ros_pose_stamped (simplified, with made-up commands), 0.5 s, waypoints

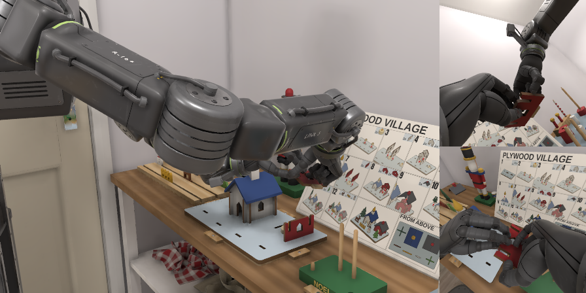R 532 -113 960, -50 43 -75, 83 48 -28, 17, tips 14 19 91, 14 60 92, 5 38 52, -9 36 47, -19 36 43. L 539 -88 964, 71 -54 -45, -41 20 -89, 1, tips 13 -32 104, 19 -46 105, 5 -46 105, -8 -33 53, -17 -33 47. Base. Camera 203 -954 1280, 19 94 -27, 98 -21 -4
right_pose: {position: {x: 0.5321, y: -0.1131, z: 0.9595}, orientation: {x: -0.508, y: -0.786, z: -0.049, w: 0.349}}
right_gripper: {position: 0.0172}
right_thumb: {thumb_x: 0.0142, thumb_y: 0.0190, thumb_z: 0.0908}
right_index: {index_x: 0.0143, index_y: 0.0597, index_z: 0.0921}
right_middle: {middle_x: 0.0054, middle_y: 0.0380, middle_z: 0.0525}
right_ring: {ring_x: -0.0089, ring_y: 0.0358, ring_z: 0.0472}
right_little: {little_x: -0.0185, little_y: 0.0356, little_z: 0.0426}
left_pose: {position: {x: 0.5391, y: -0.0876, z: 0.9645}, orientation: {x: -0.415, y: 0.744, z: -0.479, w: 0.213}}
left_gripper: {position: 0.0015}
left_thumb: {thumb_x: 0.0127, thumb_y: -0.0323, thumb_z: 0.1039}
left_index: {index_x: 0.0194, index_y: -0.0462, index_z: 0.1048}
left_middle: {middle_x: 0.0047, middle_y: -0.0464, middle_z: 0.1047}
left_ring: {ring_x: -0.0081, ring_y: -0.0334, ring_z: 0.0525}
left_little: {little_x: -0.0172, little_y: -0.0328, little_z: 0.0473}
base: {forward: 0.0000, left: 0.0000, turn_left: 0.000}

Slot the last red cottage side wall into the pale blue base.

right_pose: {position: {x: 0.5321, y: -0.1134, z: 0.9592}, orientation: {x: -0.508, y: -0.786, z: -0.049, w: 0.349}}
right_gripper: {position: 0.0173}
right_thumb: {thumb_x: 0.0142, thumb_y: 0.0180, thumb_z: 0.0908}
right_index: {index_x: 0.0143, index_y: 0.0607, index_z: 0.0921}
right_middle: {middle_x: 0.0054, middle_y: 0.0380, middle_z: 0.0524}
right_ring: {ring_x: -0.0090, ring_y: 0.0360, ring_z: 0.0472}
right_little: {little_x: -0.0182, little_y: 0.0356, little_z: 0.0425}
left_pose: {position: {x: 0.5391, y: -0.0876, z: 0.9647}, orientation: {x: -0.415, y: 0.744, z: -0.479, w: 0.213}}
left_gripper: {position: 0.0000}
left_thumb: {thumb_x: 0.0137, thumb_y: -0.0453, thumb_z: 0.0989}
left_index: {index_x: 0.0182, index_y: -0.0399, index_z: 0.1022}
left_middle: {middle_x: 0.0045, middle_y: -0.0410, middle_z: 0.1020}
left_ring: {ring_x: -0.0080, ring_y: -0.0343, ring_z: 0.0477}
left_little: {little_x: -0.0177, little_y: -0.0338, little_z: 0.0436}
